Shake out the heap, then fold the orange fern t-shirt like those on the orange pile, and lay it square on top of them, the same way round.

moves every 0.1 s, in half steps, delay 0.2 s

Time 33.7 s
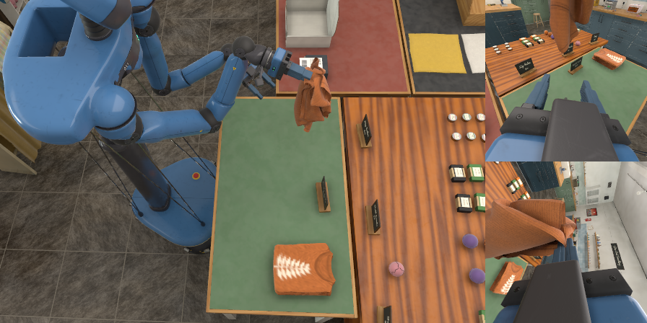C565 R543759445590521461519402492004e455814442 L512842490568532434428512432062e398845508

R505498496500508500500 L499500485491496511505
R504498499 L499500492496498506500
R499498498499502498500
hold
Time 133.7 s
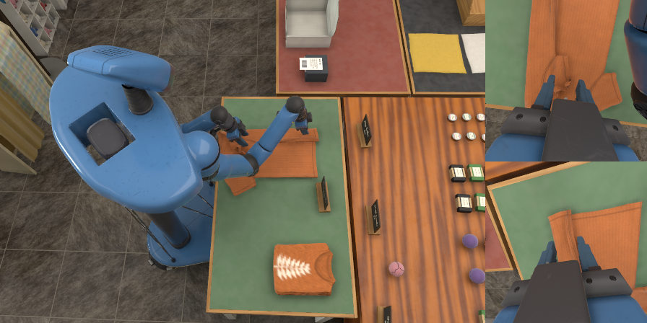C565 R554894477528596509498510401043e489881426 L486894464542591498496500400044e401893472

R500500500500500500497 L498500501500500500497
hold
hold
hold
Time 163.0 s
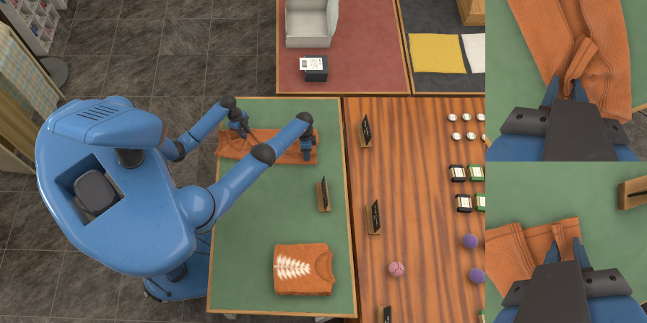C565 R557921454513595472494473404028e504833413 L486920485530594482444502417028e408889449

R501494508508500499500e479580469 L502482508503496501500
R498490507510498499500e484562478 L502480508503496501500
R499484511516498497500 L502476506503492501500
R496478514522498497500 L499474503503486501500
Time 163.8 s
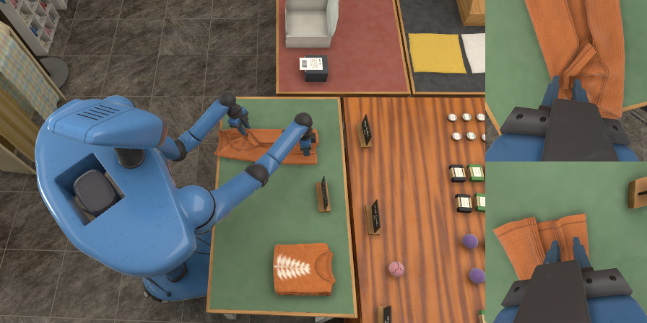C565 R556915458516598490495491401028e496858402 L486913486531594488453504412028e409888449

R475454494513498496500 L458486457501480502500
R473454488513498496517 L452488450501480502493
R472460486511498496500 L452492450503482501500
R474466485508498499500 L457496451501486502500
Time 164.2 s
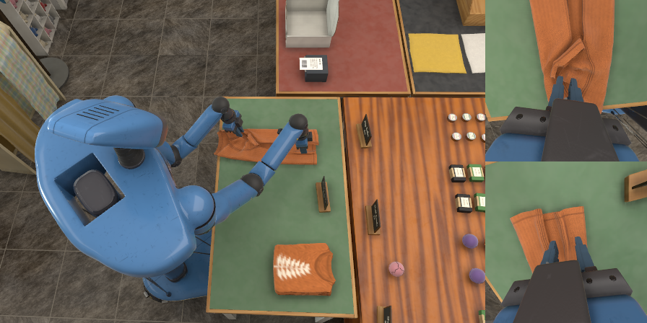C565 R552905458519598502496503400042e491867396 L478908479531595494469505405013e402891443

R482476489506500500500 L470500468500492500500
hold
L499500498
hold
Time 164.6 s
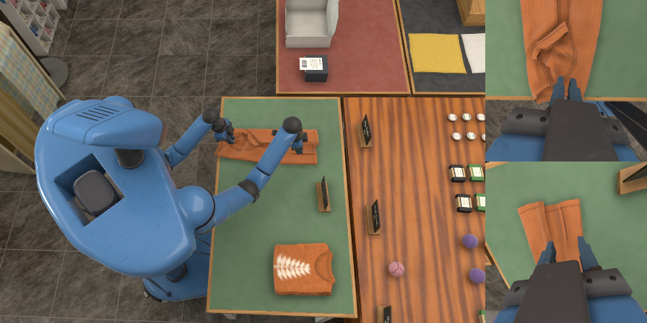C565 R546897455521597510497511401045e488872392 L469907469531595499479506402012e393894435

hold
L500500500
L498502501499498503503
L496512501499494504500
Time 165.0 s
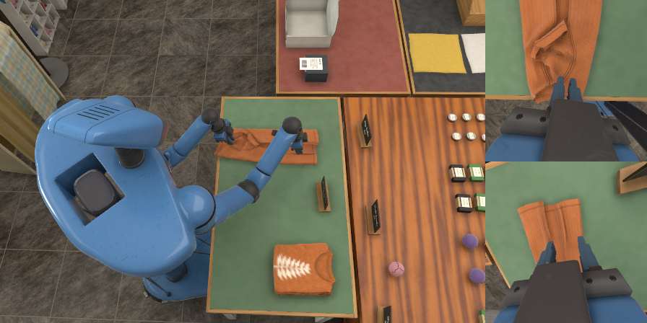C565 R546897455521597510497511401045e488872392 L469907469531595499479506402012e393894435

L495524504500490506500
L493536504501486510500
L492542502501484515494
L494544502501484515500
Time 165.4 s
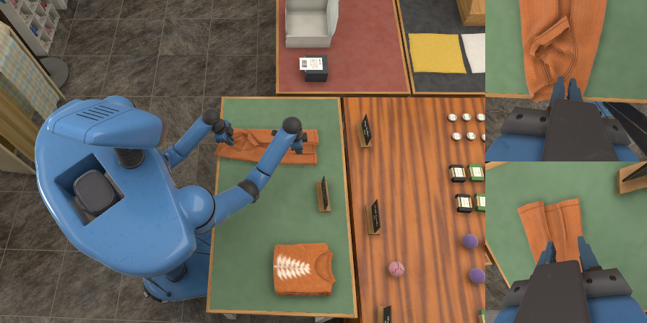C565 R546897455521597510497511401045e488872392 L469910470528596500483505402014e392894435

L497542503501488515500
L497534503501492515500
L497522499499494511500
L497510490
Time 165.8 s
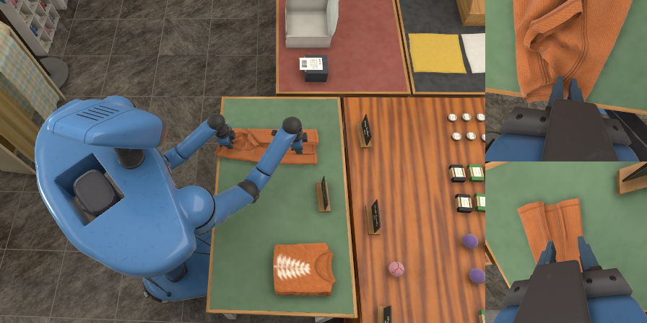C565 R546897455521597510497511401045e488872392 L467920470517598503494504400013e393894434

L496502482
L495500478
L496500480499500498500
L496500480
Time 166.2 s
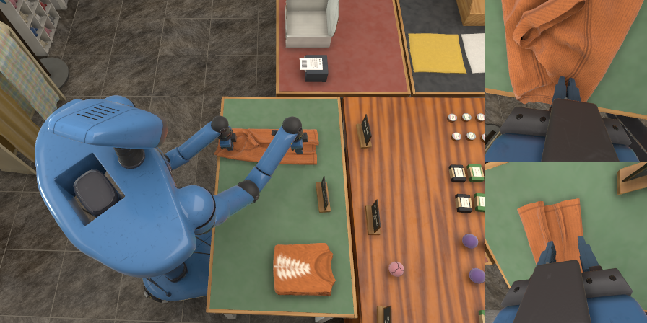C565 R546897455521597510497511401045e488872392 L467923469513599503496503400007e393894434

L496500480499500498500
L496500480
L494500481499500498500
L494500481
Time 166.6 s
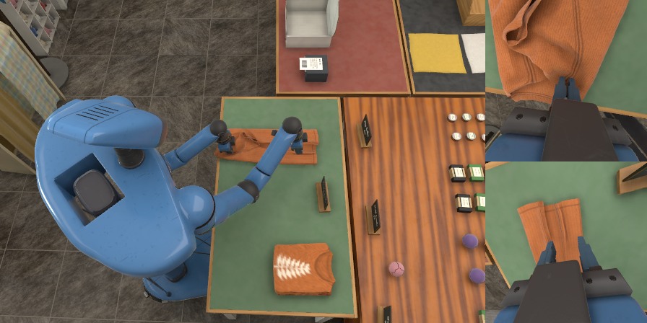C565 R546897455521597510497511401045e488872392 L466923464514599503497503400007e390895432

L496500480499502498500
L496500480
L496500482499500498500
L499500490
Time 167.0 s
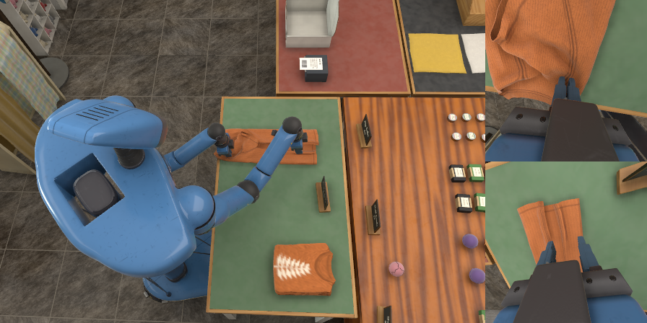C565 R546897455521597510497511401045e488872392 L465923460515599503496503400007e387895431

hold
hold
L500486500501500496500
L502470499501500491505
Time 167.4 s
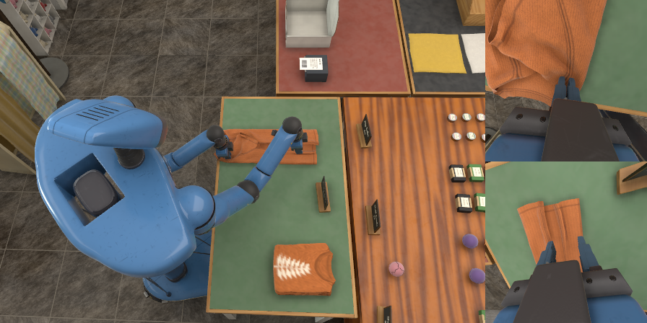C565 R546897455521597510497511401045e488872392 L464923458516599503496503400007e386895430

L504458499500500487500
L504452501502502487519
L507448502506506487500
L513448500510510486513
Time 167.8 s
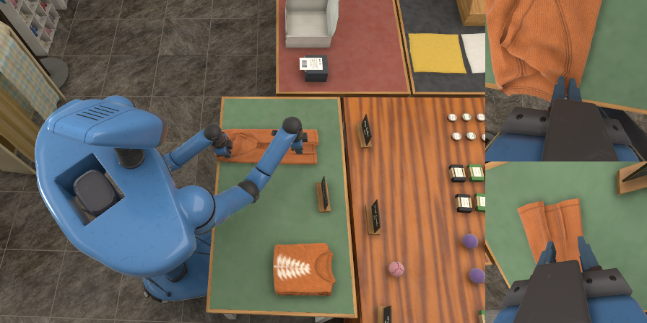C565 R546897455521597510497511401045e488872392 L465917458522598503496504400012e385895430

L519450500513512487500
L521452501513510489509
L521458499511508490500
L516466499508508491500
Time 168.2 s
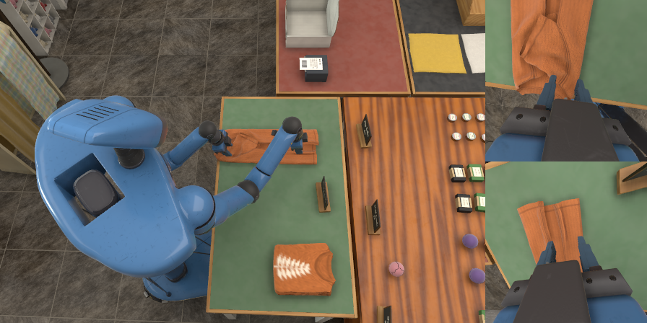C565 R546897455521597510497511401045e488872392 L467906458532594508490512401038e386895430

L511482501
L504494501502502499500
hold
hold
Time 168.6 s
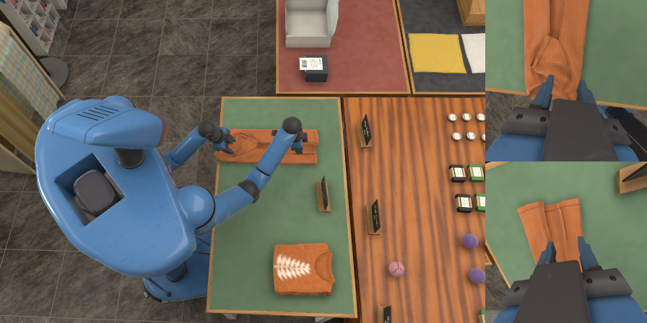C565 R546897455521597510497511401045e488872392 L471899458538592512486518403047e390895431

B500502497
B502509490
B504518480
B506528470
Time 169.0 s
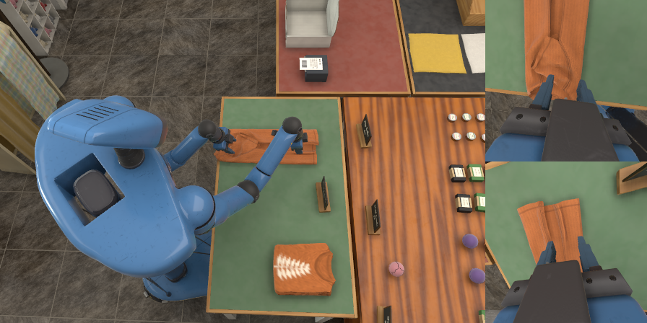C565 R546897454521597510497511401045e488872392 L471899458538592512485519403047e390895432

B508537460
B511545451
B513551444
B515556438
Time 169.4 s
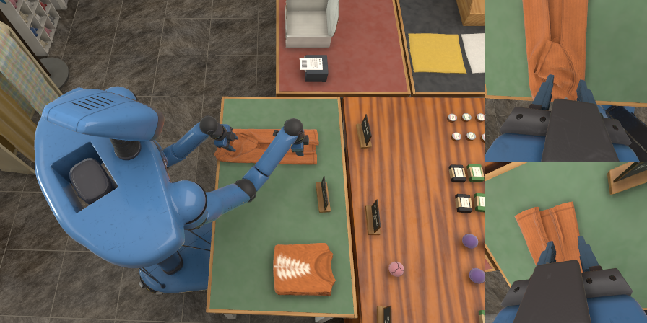C565 R548897451522597508488511401045e484872395 L473898462539592509477519405047e390895443

B516560433
B517563430
B517564429
B517564429
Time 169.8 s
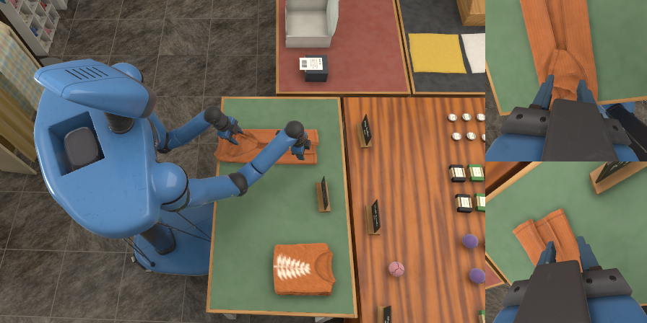C565 R550897446523597504469511405045e476872402 L479898470540592501459519411047e393895467

B516562430
B516559434
B514555439
B512549446
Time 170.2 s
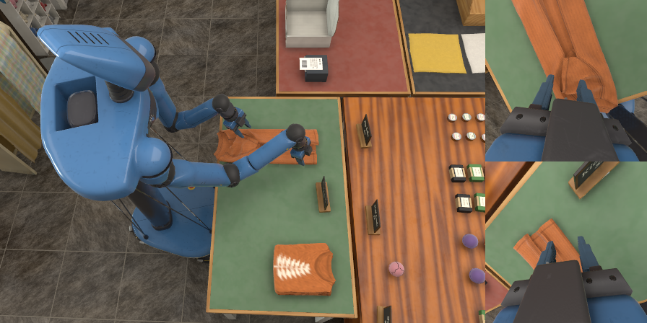C565 R551897439523597498449511414045e469872412 L487899478539592492440519422047e403895494

B510542453
B508534462
B506525471
B504516482
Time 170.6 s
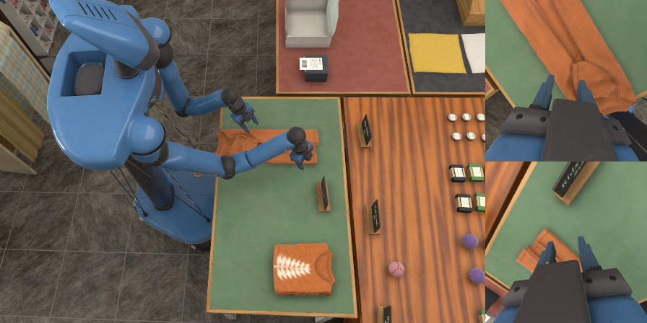C565 R551897434523597494435511424045e466872421 L494899483537592486428519433047e414895513

B501507492
hold
L497498497
hold
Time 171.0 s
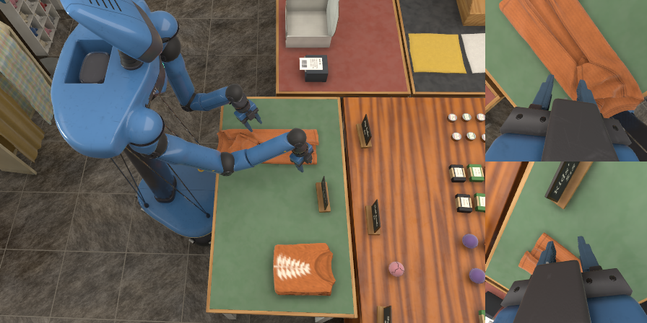C565 R551897431522597493431510429045e465872424 L498899484536592483424519438047e419895519

hold
hold
hold
hold
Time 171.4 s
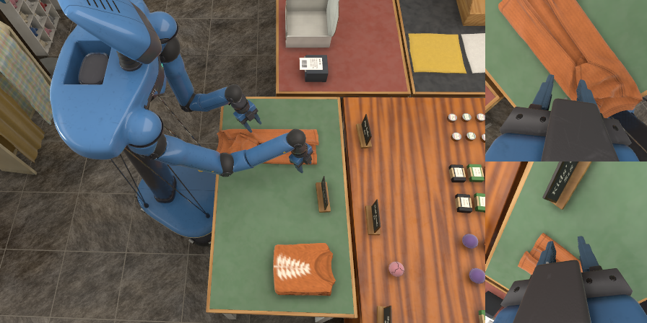C565 R550897431522597493431511429045e465872424 L497899483536592484424519438047e419895519

hold
hold
hold
B501499500
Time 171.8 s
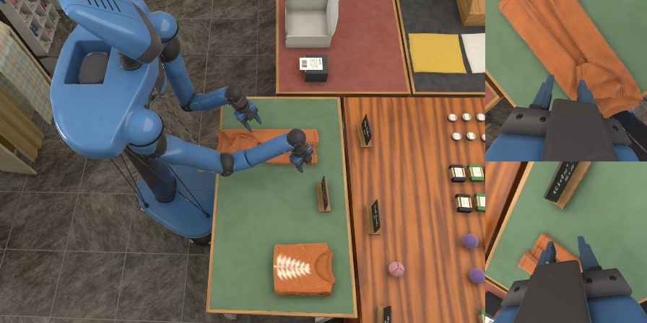C565 R550897431522597493431511429045e465872424 L497899484536592484424519438047e419895519

B507498500
B516496501
B522494502
B523493503
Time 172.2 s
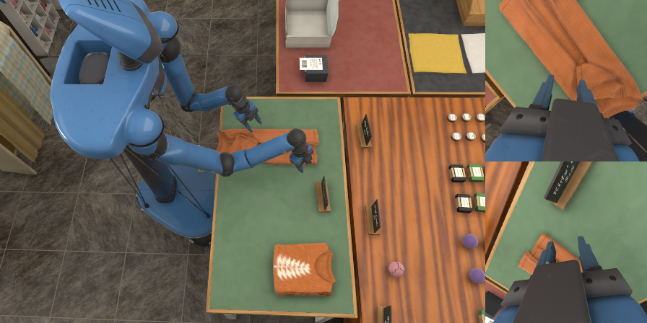C565 R551897431522597493431511428045e466872423 L498898483536592484424519438047e420895518

B520494502
B512497501
hold
hold
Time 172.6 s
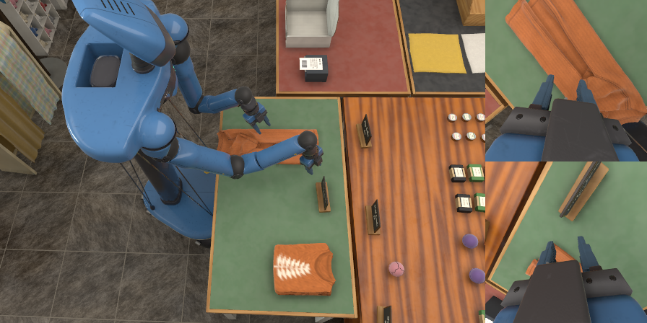C565 R562898428522597493431510428045e476872420 L508899480536592484424519437047e429895515

hold
hold
hold
hold
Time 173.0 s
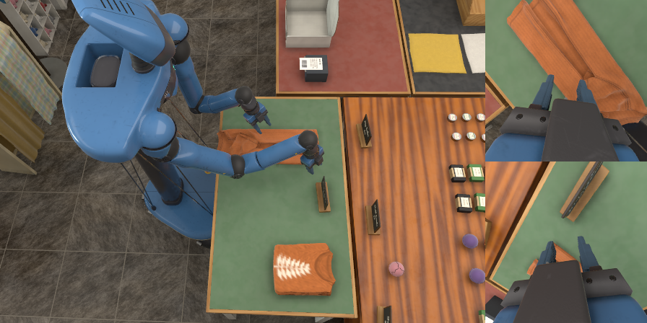C565 R561897429523597493431511428045e477872420 L508898481536592484425519437047e430895515

hold
hold
hold
hold
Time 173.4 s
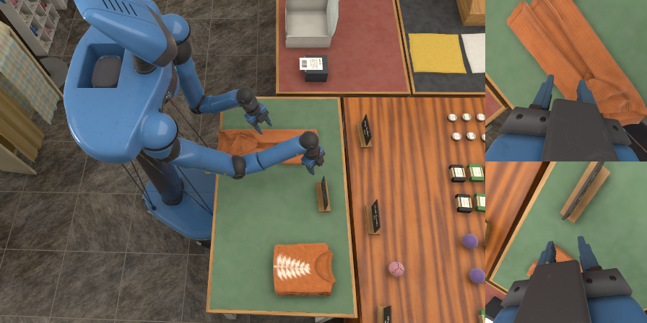C565 R562898428522597493431511428045e477872420 L509899480536592484424519437047e430895515

hold
hold
hold
R499500503500494500500 L504500501500502500500
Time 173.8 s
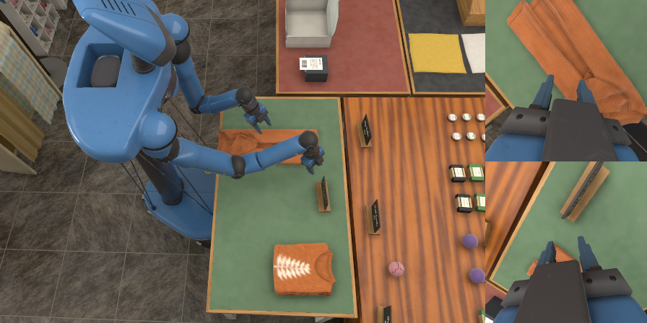C565 R562897428522597493431511428045e477872420 L508899481536592484424519437047e430895515

R499502504498486501500 L511502501503504501500
R502504506498484501500 L515504501503504501500
R502504508498482501500 L518504503503506501500
R501504508498480501500 L518502503503506501500
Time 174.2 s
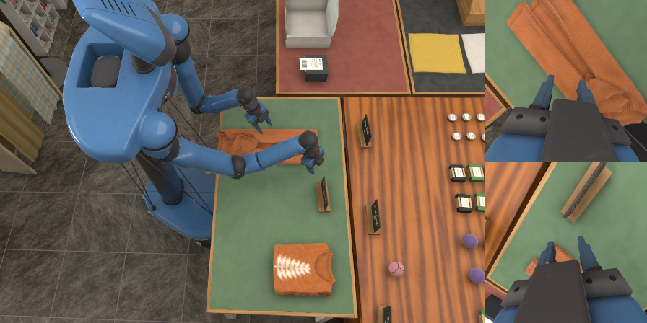C565 R562898429522597494435510424045e477872420 L509899481536592484423519439047e431895515

R501504508498480501500 L518502503503506503500
R500504506496478501500 L520504502503506503500
R501504508496476501500 L521504501503508501500
R501506510497474503500 L521506501503508501500
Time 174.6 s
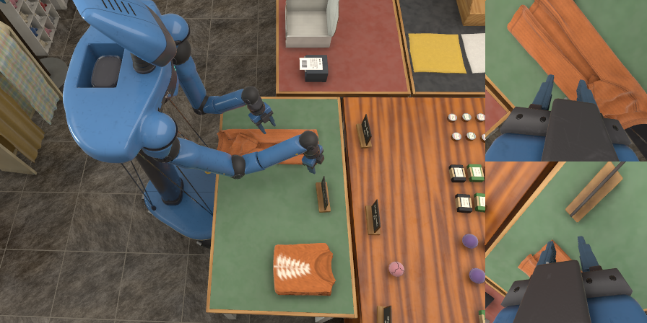C565 R562899430523597496447509416045e476873421 L513900481533593484420519442047e435894513

R501506510499474503500 L524504503503508503500
R501504510498474501500 L524504503503508503500
R501506508496472501504 L524506503503508503500
R501506510496472501500 L526506502503508503500
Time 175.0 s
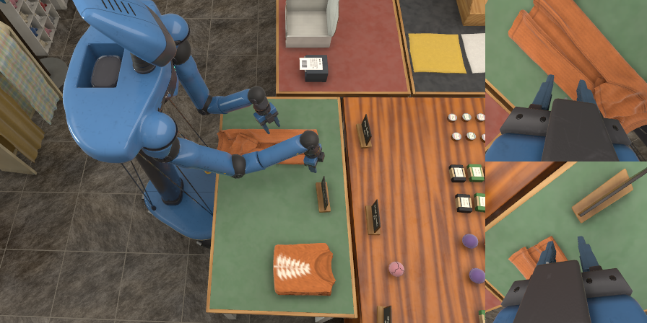C565 R563900432522598498464506407045e477872421 L519901482531594484417518448047e440893512

R501506510496470501500 L526504502503508503500
R499506511496470501497 L526506502503508503500
R499506511496470501500 L528506503503510503500
R502506512496468501500 L528506503503510503500
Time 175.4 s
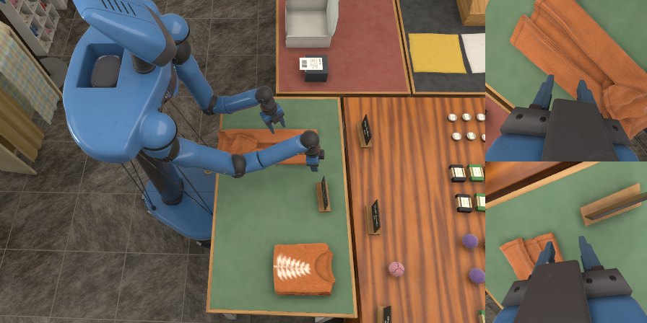C565 R563901434521598500486503401049e477872421 L524902482527595485413517454047e446892511

R502506512496468501500 L528504503504510501500
R501506510497468503500 L528506503504510501500
R501506510497468503500 L530506503503508503500
R501506510496468501500 L530506503504508505500
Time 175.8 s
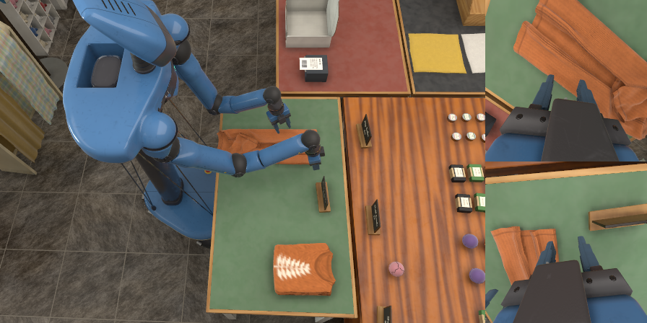C565 R563903437520598501510499401046e477871422 L531904483524596486409517461047e452890510

R502506512496468501500 L528506503505510503500
R500508513496466501500 L528506503505510503500
R499508511496466501504 L528506503503510503500
R499506511496468501500 L530504503503510503500
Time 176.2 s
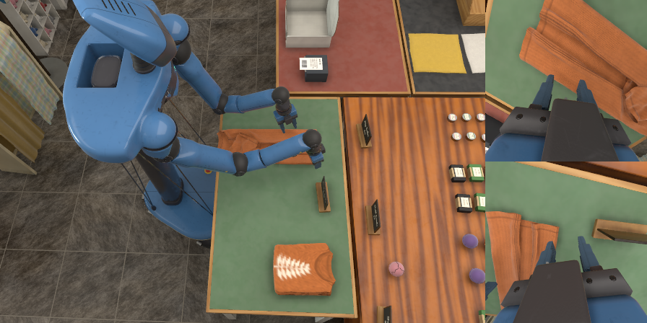C565 R564905440517598503535497406046e479870423 L538905483520597487406515468047e458887509

R501506510496468501500 L528504503503510503500
R501506510496468501500 L528506503505510503500
R502506512497468503500 L528506503505510503500
R500506513497468503497 L528506503503510503500
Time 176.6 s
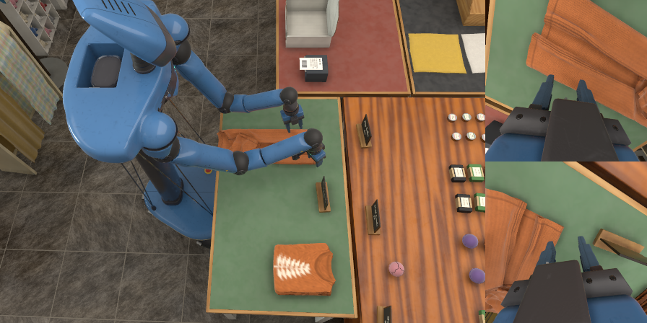C565 R564906442515599504558495419050e479869424 L544907484516598488404513476047e465884508

R499506511498470501500 L528504503503508501504
R501506510498470501500 L528504503503508501500
R501506508496470501500 L526506502503510503500
R499506509496472501508 L524504503503508503500
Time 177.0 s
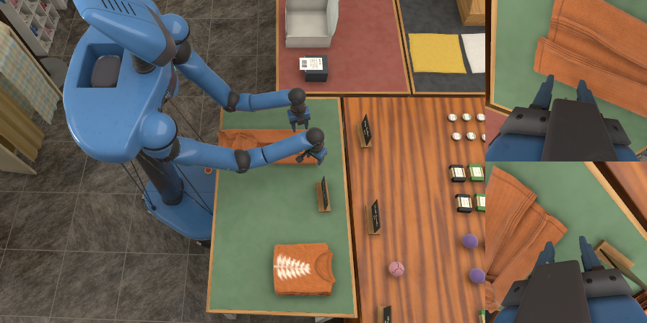C565 R564908445512599505576494436050e481868425 L551908485513599490402511484047e471880507

R501504508496472501500 L524504503505508503504
R501504508496472501500 L524504503504508501497
R501504508496474501500 L524504503503508501500
R501506508498476501500 L522504503503508503500
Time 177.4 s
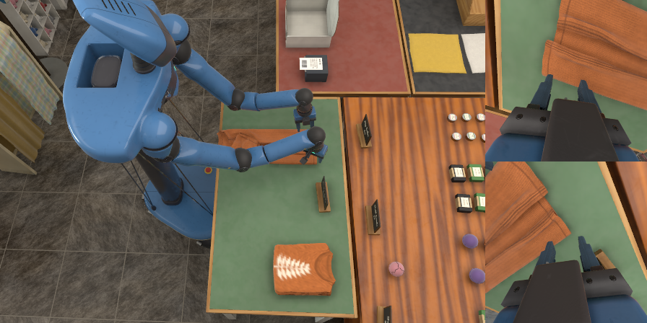C565 R564909447510599505589494455047e482866426 L557910486510599492401509491051e476876507

R501504508498476501500 L522502503503508503500
R501504508498478501500 L520504504503506501500
R501504508498478501500 L520504502503506501500
R500504506496480501500 L518502503503506501500
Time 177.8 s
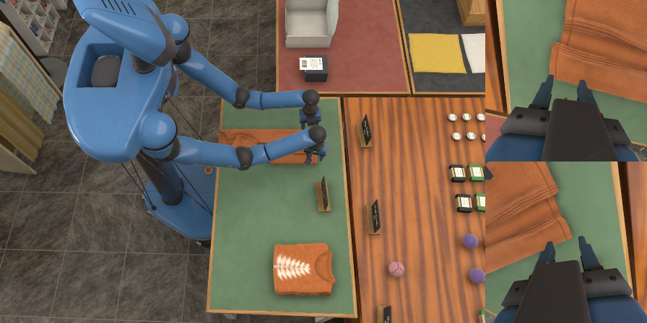C565 R564911448508600504596494473048e483865427 L562911486507600494400507498048e482871506

R499504504496482501500 L515502501503506501500
R499502504498484501500 L515502501
R499502504498486501500 L513502502501504502500
R499500503500492500500
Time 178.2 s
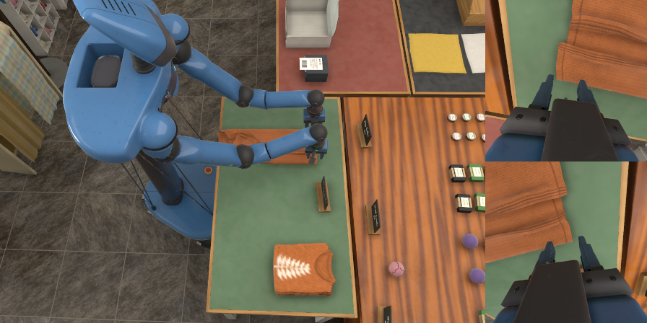C565 R565912450506600503599494489048e484863428 L566912487506600496400506502048e486868505

hold
hold
R500500500
hold
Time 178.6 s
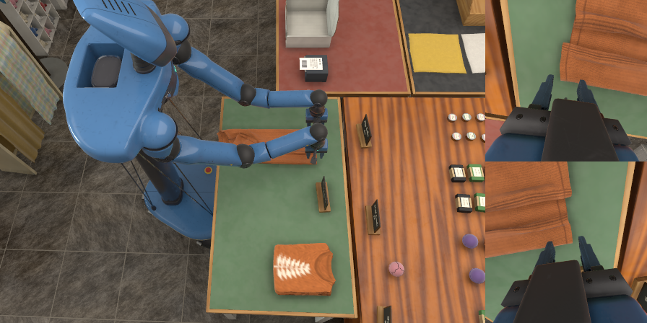C565 R565912450506600503600494496048e484863428 L568912487505600496400505504048e488865505

L500500500
R502504499499500503500 L502506499501500502500
R503510497500500506500 L502510499501500504500
R505516496499500509500 L502516499502500508500
R505524496499500511500 L502524499502500512500
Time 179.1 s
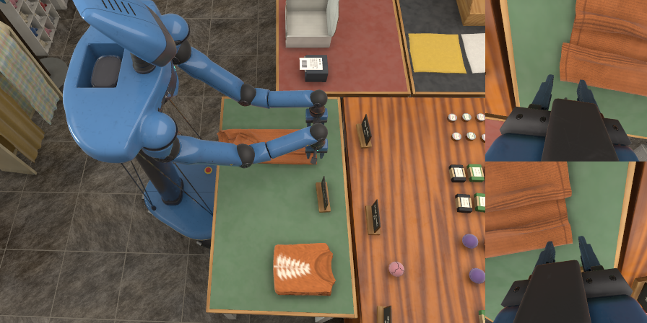C565 R565913450505600503600495496048e485862428 L568913487504600496400504504048e488865505

R503526497500500513500 L500528500502500512500
R501528497500500513500 L498528501502500512500
R499528498498500507500 L498526501
R499524498 L498524501501500502500
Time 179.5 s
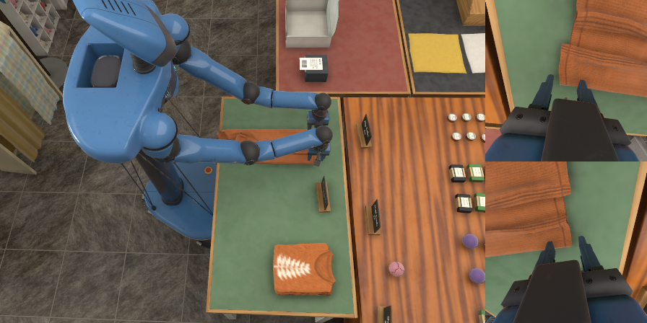C565 R566918450496600503600504496048e490855429 L568918487496600498400496504048e492860504

R498518501 L498520501
R501512502500500500494 L499512498500500500494
R498508501 L497506499
R496502501500500500487 L496502499500500500487
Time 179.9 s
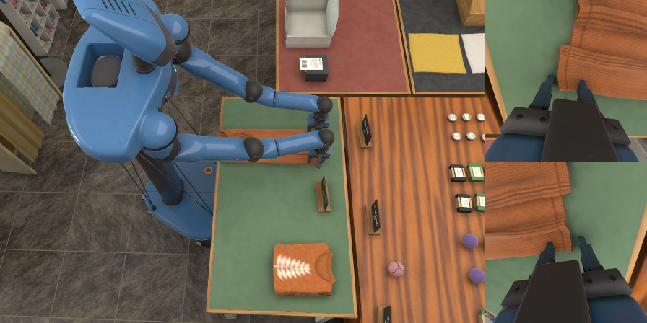C565 R566923449493600502600507496048e493851429 L568924487493600498400493504048e494857504

R494502500 L494502500
R494502500500500500484 L492502501500500500480
R496502499 L494502502
R496502501500500500490 L496504501500500500490
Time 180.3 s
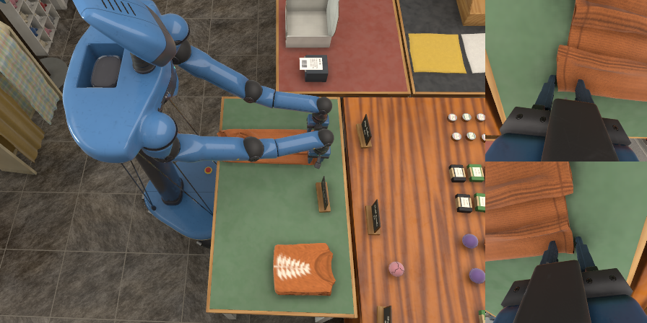C565 R565924449493600502600507496035e493851429 L567924487492600498400492504036e494858504

R496502499500500500490 L496504499500500500490
R494504500500500500493 L496504499500500500492
R494504500 L494504500
R496504499500500500495 L496504501500500500495
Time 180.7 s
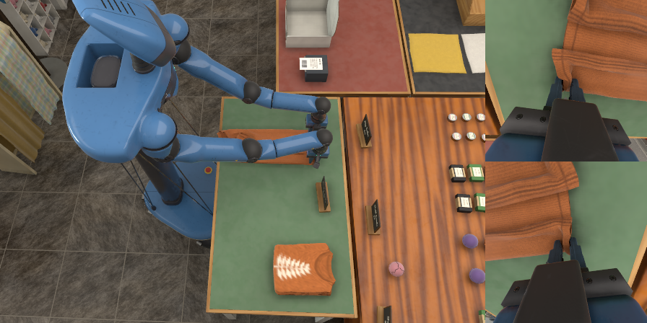C565 R564924449493600502600507496018e491853429 L566924487493600498400493504019e492860504

R494504500 L494504502
R494506500 L494504500
R494506500 L492504501
R494504500500500500495
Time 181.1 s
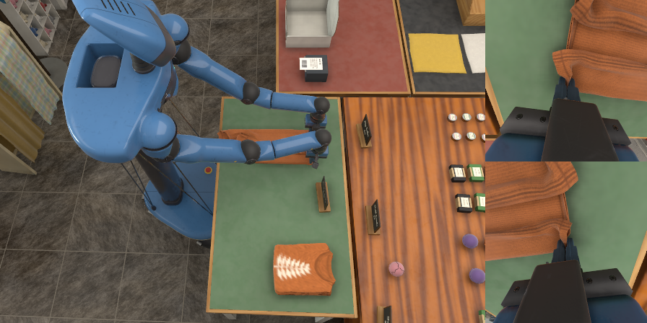C565 R563924449493600502600507495006e490856429 L565924487493600498400493504006e491861504

L494504502
hold
hold
hold
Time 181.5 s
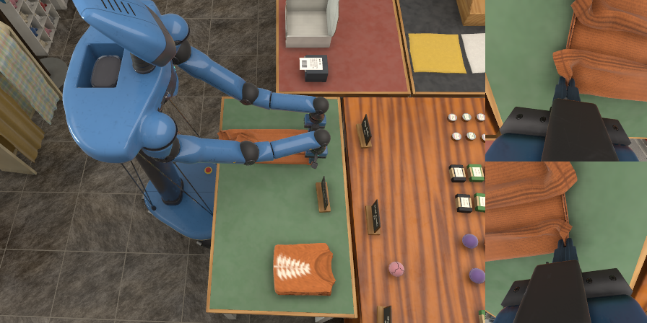C565 R562924450494600502600506495003e489857429 L564924487493600498400493504005e490863504

R494494500499500498500 L492494501501500497500
R487482500500500494500 L488482502500500494500
R485472501499500492500 L486472502499500492500
R484466501499500490500 L484466501501500489500
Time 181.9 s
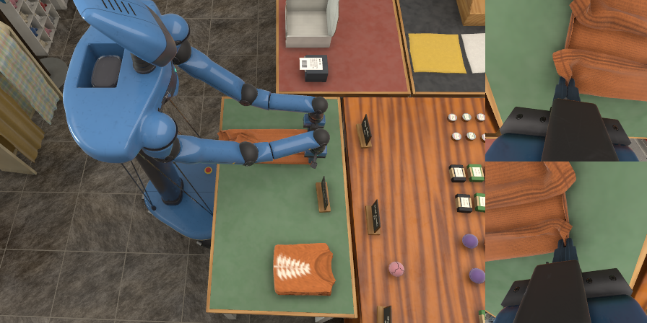C565 R561923450495600502600505495003e488859429 L563923487495600498400495504005e489864504

R481464500499500490500 L481464500500500487500
R479464499498500488500 L479464501500500487500
R477462501500500487500 L475464502500500487500
R473462502500500487500 L473462501500500487500
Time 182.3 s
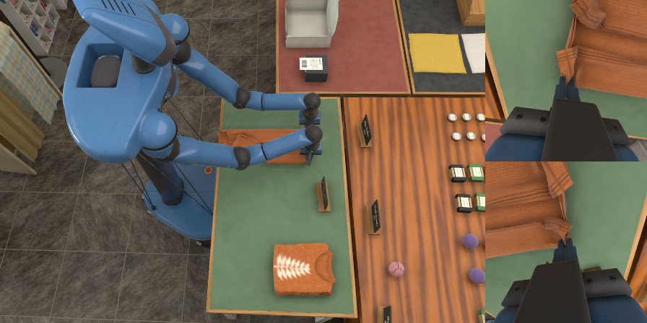C565 R558915450503600502600497495003e480867428 L559915487504600498400504504005e482871505

R469462502499500485500 L468462500500500487500
R465464501499500485500 L465462501499500485500
R460466500498500486500 L461464502499500485500
R460468500498500486500 L461468502500500487500
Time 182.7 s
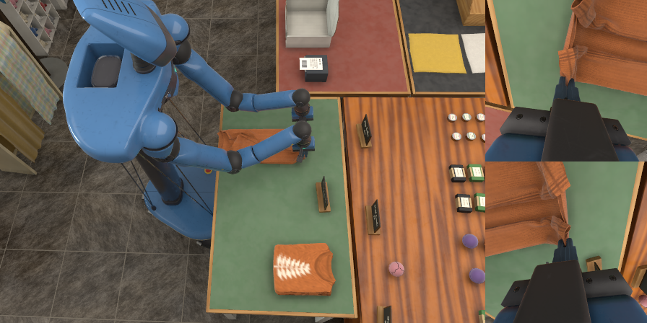C565 R551907450515599502599485495003e472875427 L553907487514599498401514504005e474878506

R461474502500500487500 L461474502500500487500
R461480502500500487500 L460480500498500488500
R461482502498500488500 L460482500498500488500
R460484500498500488500 L461484502500500487500
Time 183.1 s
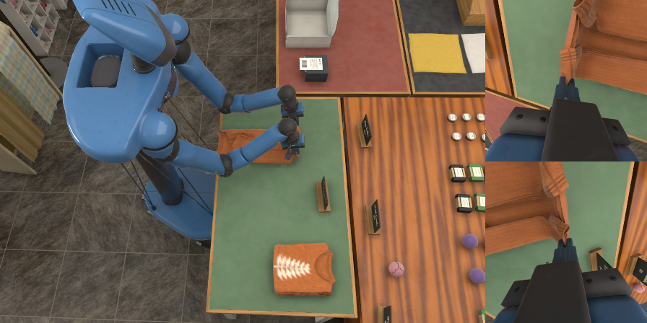C565 R542900450525597501597475496003e463881427 L544900488525597497403525504005e464884507

R463488502499500490500 L463488504501500489500
R465490501499500490500 L465490501499500492500
R471492501499500492500 L469492502499500492500
R475496502500500494500 L475496502500500494500
